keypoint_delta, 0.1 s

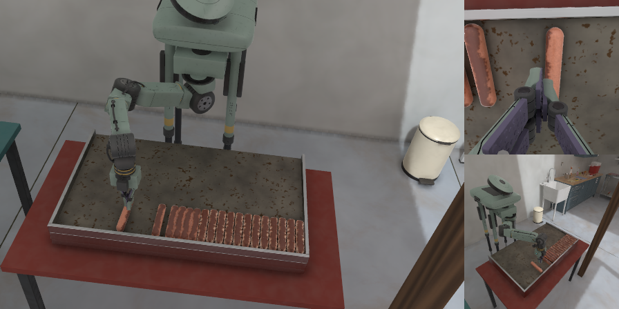R -231 1192 1036, 1 100 0, -99 1 11, 0. Base. Camera 1284, 6 68 73, 100 -9 0

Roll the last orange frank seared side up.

R482502501503500499494500500 B500500500
